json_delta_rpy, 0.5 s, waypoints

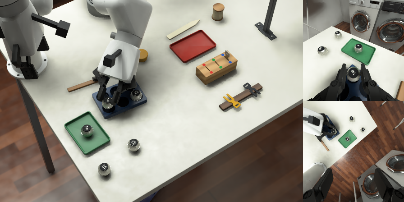R 331 -399 313, 22 5 -97, 69 -71 12, 89. L 355 -229 62, 40 -75 -53, -88 -47 0, 33. Camera 1096 -679 1197, -46 37 -81, 63 77 0

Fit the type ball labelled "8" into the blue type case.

{"right": {"position": {"x": 0.0, "y": 0.1, "z": 0.0}}, "left": {"position": {"x": 0.7, "y": 1.4, "z": -11.1}, "rotation": {"roll": 0.1, "pitch": 0.1, "yaw": 0.9}, "grip": 0.26}}
